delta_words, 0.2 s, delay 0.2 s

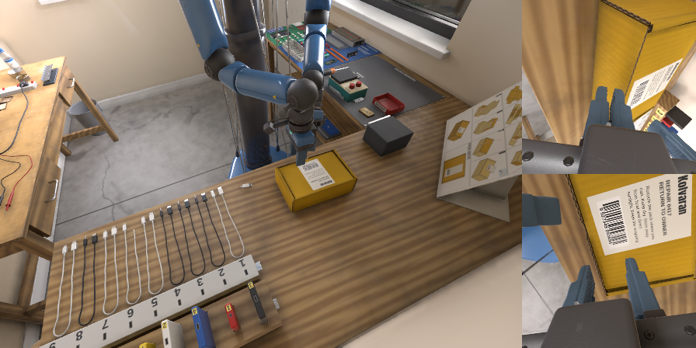R 80 567 514, 0 100 0, 29 0 -96, 38. L 133 610 592, -6 72 -69, 22 -67 -71, 7. Base. Camera 688, -5 78 62, 100 6 0

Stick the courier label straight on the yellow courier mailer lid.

R left 114 up 32 near 47 tipaway 0 open 22 L right 97 up 51 away 18 tipaway 12 tipleft 4 open 53 B500500500
